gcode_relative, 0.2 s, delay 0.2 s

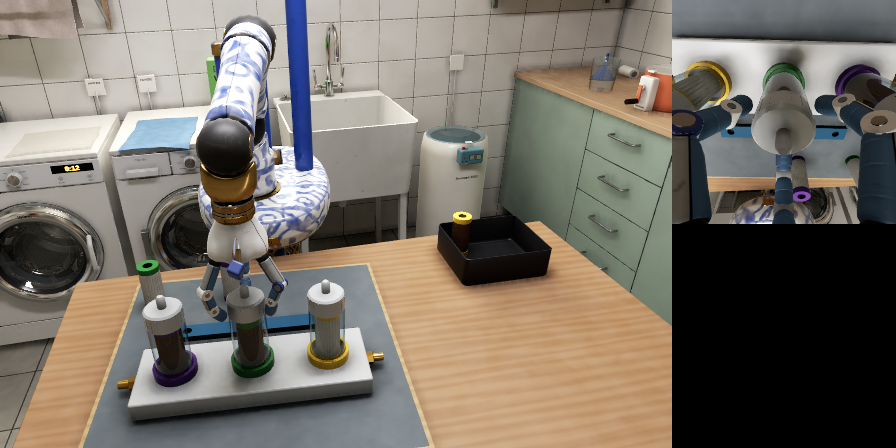R 623 7 1032, 0 0 -100, -48 -88 0, 67, tips 0 -42 146, 36 21 146, -36 20 146. Base. Camera 1278 70 1507, -88 11 -47, 13 99 -2

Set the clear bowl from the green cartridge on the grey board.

G91 G1 X-0.4 Y0.2 Z-0.3 A0.1 B0.0 C-21.7 S67.2
